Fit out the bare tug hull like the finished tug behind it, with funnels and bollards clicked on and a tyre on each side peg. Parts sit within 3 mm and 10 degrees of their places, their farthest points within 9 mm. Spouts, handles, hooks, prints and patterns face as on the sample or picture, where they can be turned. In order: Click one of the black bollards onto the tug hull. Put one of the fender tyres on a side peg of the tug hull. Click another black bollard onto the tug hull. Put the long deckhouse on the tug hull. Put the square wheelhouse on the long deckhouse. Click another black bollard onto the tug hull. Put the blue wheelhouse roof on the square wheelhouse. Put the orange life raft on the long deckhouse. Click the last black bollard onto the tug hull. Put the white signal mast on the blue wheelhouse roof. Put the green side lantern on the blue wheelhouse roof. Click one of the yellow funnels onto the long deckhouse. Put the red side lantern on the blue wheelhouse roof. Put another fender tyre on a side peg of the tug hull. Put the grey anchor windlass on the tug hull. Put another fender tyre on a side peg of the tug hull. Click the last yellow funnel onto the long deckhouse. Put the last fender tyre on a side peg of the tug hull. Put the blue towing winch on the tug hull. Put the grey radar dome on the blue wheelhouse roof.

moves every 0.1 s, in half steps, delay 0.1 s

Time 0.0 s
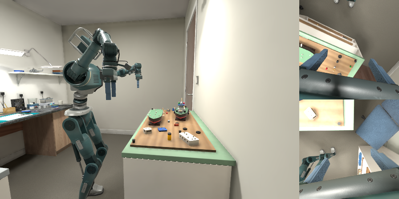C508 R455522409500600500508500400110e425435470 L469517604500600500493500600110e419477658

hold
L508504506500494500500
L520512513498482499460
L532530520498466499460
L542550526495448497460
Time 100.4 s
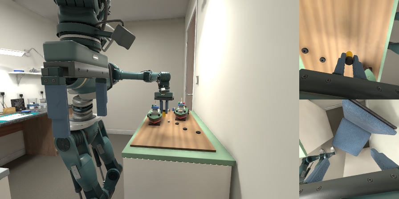C508 R470522311500600500487500401110e453435376 L520547457500600499408500539019e497490531

L483444591
L483444593
L483446593
L482450596
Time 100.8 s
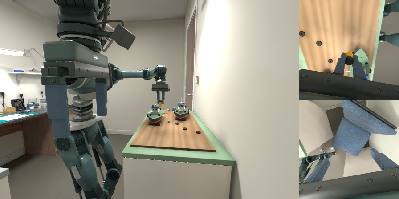C508 R470522311500600500487500401110e453435376 L517537474500600500408500539019e494486546

L482454596
L482462598
L482470602e445486581
L482488604
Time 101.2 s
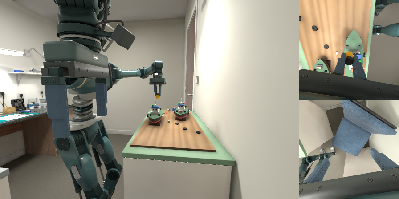C508 R470522311500600500487500401110e453434376 L513526497500600500408500539019e482482568

L481510600
L483542585
L487568568
L491588544
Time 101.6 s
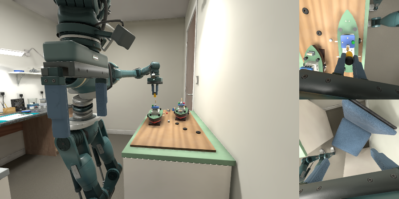C508 R470522311500600500487500401110e453434376 L509529515500600500408500539019e472484579

L495592522
L498578509
L499556502
L500530500
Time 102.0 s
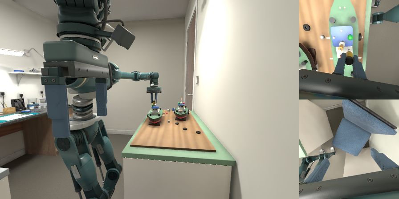C508 R470522311500600500487500401110e453434376 L508548521500600500408500539019e466491583

hold
hold
hold
L500502500
L499508498
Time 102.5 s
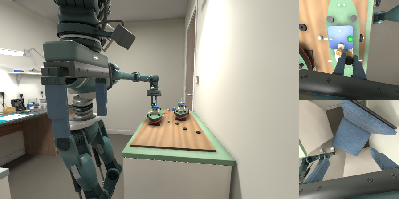C508 R470522311500600500487500401110e453434376 L508551521500600500408500539019e466492583

L499512498
L500514500
L501516502
L498520501
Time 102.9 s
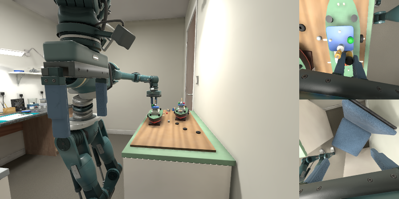C508 R470522311500600500487500401110e453434376 L508554521500600500408500539019e466493583

L498520501
L496526501500500500500
L496526501
hold
hold
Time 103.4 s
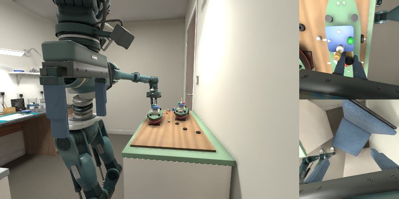C508 R470522311500600500487500401110e453434376 L508554521501600500408501539019e466493583

L498510501500500500500
L500498500
L500496500
hold
hold
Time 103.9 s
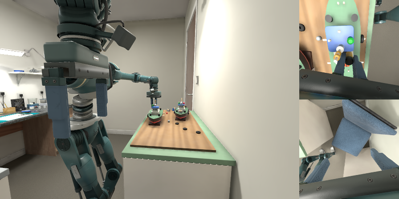C508 R470522311500600500487500401110e453434376 L508554521501600500408501539019e466493583

hold
L500496500500500500510
L500496500500500500507
hold
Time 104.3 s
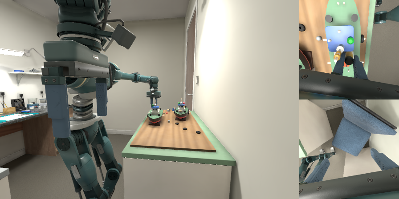C508 R470522311500600500487500401110e453434376 L508553521501600500408501539026e466493583

hold
L500498500500500500508e502490499
L500478500
L503458505500498500500
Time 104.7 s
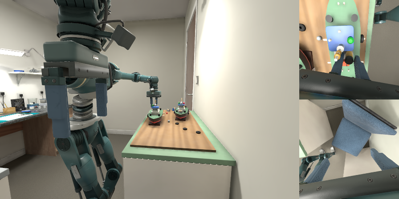C508 R470522311500600500487500401110e453434376 L508553521501600500408501539032e466492583

L519460534500488500500
L538480564500478500493
L551504584500466500500
L555524591500456500500
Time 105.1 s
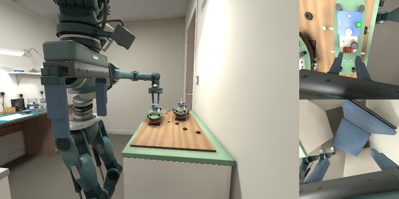C508 R470522311500600500487500401110e453434376 L513546530501600500404501529028e463490585

L556536595500450500500
L556538595500446500500
L556538595500444500500
L556538593500444500500
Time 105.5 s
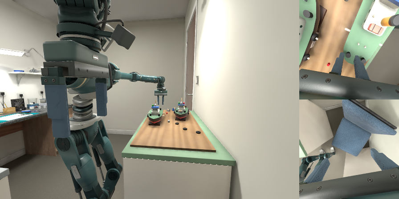C508 R470522311500600500487500401110e453434376 L527554552500600499401500486027e460492587

L555540591500446500500
L555546589502448499500e523508484
L551554582502454499500
L544558571502462499500
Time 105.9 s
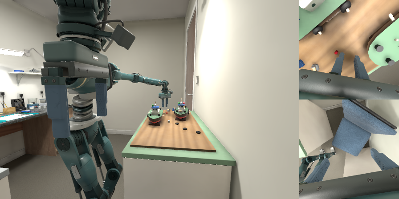C508 R470522311500600500487500401110e453435377 L538564571500600499413499451027e465495584

L529560546500474500500
L517552525499486498500
L506532509
hold
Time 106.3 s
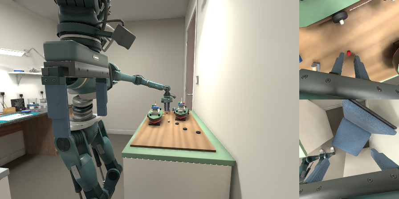C508 R470522311500600500487500401110e453435377 L542574578500600499420499440027e470499580

hold
hold
L501514498
L501526498
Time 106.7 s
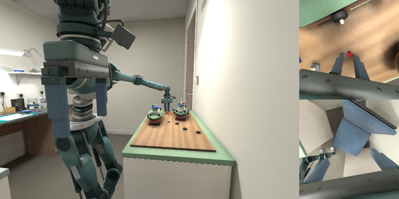C508 R470522311500600500487500401110e453435377 L542575578501600499420500440027e470499580

L501528498
L500522500
hold
hold
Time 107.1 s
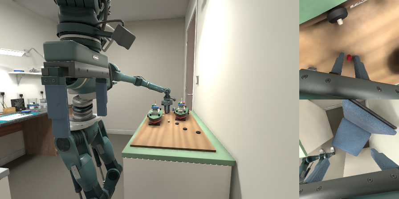C508 R470522311500600500487500401110e453435377 L542580578500600499420500440027e471501578

L500500500
L500500500502500501473
hold
L500502500500500500500
hold
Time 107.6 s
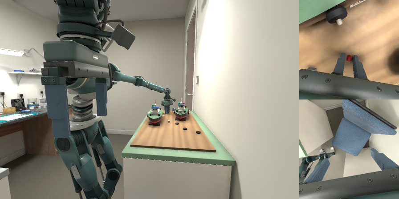C508 R470522311500600500487500401110e453435377 L542580577500600500420500440017e471501578

hold
hold
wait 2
L497482495
L493460483
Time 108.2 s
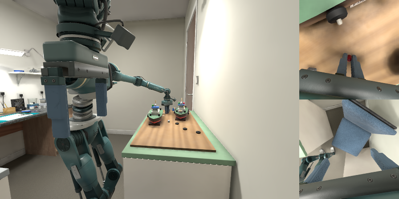C508 R470522311500600500487500401110e453435377 L542580577500600499420500440011e470501579

L487442460
L477438438
L472436425
L470434419
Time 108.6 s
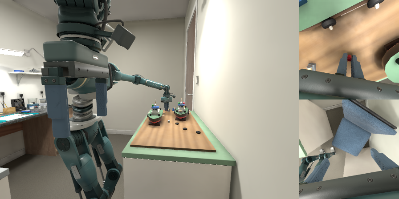C508 R470522311500600500487500401110e453435377 L538568568501600500420500440011e466496583

L470434417
L469432415
L467434416498498501500
L467434416
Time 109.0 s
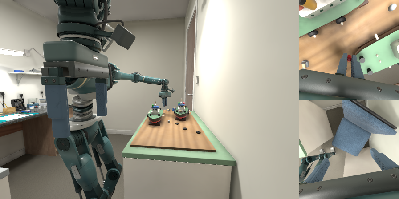C508 R470522311500600500487500401110e453435377 L532554551501600500420501440011e465492584

L469434415e516478490
L469436415e523478484
L467440414501500502500e528480480
L466448412e532484473
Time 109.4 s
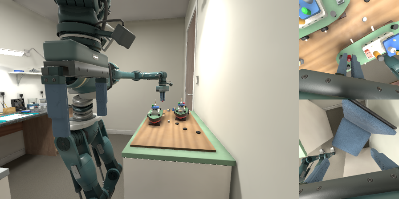C508 R470522311500600500487500401110e453434376 L526542535501600500420501439011e467488582

L465458406e537486467
L464476404e540492463
L468514419e534506466
L476550440e524516475
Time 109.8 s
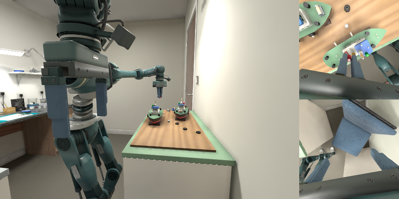C508 R470522311500600500487500401110e453434376 L518533513501600501420501439011e477486574

L487564466
L494554487
L499530498
L500512500
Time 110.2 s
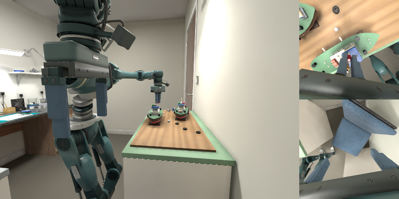C508 R470522311500600500487500401110e453434376 L515544507500600500420500439011e478489572

hold
hold
L501504502
L501508502
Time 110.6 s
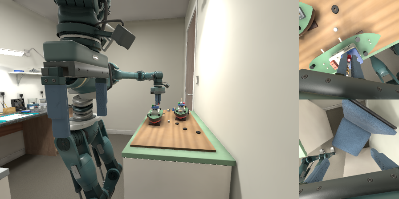C508 R470522311500600500487500401110e453434376 L515545507500600500420500439011e478490572

L501514502499500498500
L501518502
L498520501
L498522501
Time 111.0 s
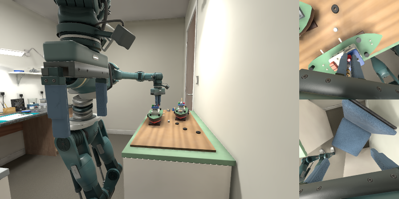C508 R470522311500600500487500401110e453434376 L515548507501600500420501439011e478491573

L498518501
hold
hold
L498508501
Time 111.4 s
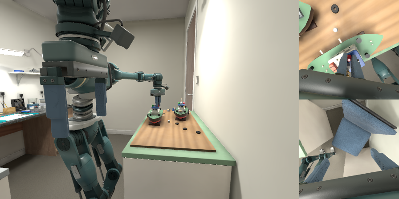C508 R470522311500600500487500401110e453434376 L515549507502600500420501439012e478492573

L500502500500500500510
L500500500500500500507
hold
hold
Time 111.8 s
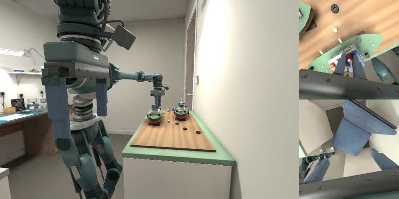C508 R470522311500600500487500401110e453434376 L515549507502600500420501439019e478492573

L500496500
L505480495499500498500
L515466486499498496500
L540484463493494489500
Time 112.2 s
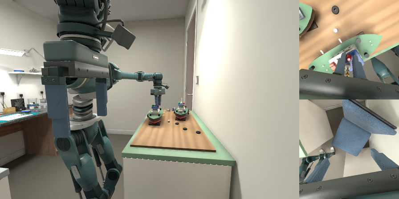C508 R470522311500600500487500401110e453434376 L517545506503600500421502439019e479490572

L565512439489490482525
L579532425486486477500
L585534422483484474500
L581534423480484470500e527520454
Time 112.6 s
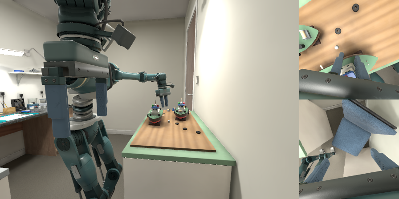C508 R470522311500600500487500401110e453434376 L532550492518598491428507431038e486494562

L578532426478484471500e522524457
L576534428478484471500
L575532431476484471500
L575532431474484472500
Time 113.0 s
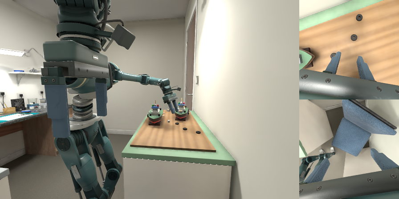C508 R470522311500600500487500401110e453434376 L548556477539590480438509422044e490500553

L576532428474484472500
L579532425474486472500
L581534423474486472500
L578540428475488476500
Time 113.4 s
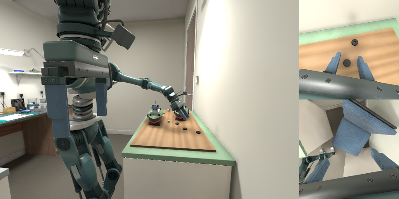C508 R470522311500600500487500401110e453434376 L565563461558575470449505414044e492510540

L569546434478492479500
L550548454484494486500
L528544474492496492500
L512528491497498495500
